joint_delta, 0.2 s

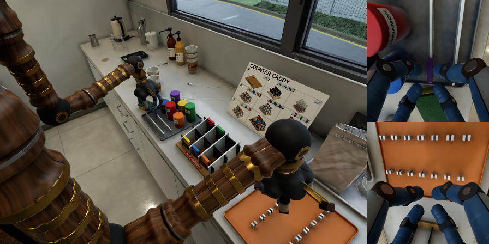R joints -27 -5 38 118 7 -100 -144, 549 -330 1056, 25 2 -97, -68 71 -16, 25, tips 0 -23 179, 22 0 178, 0 22 178, -23 0 178. L joints -52 -11 73 100 13 -88 25, 503 466 930, 16 0 -99, -70 -70 -11, 32, tips 0 26 179, 25 0 179, 0 -25 179, -26 0 179. Torso joints 668. Base. Camera 174 -486 1641, 36 67 -65, 84 -54 -9

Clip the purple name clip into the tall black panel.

R500501500499500500500499t500500500i500500500m500501500r500500500 L464541562479459476473501t500500500i500499500m500500500r500500500 B500500500
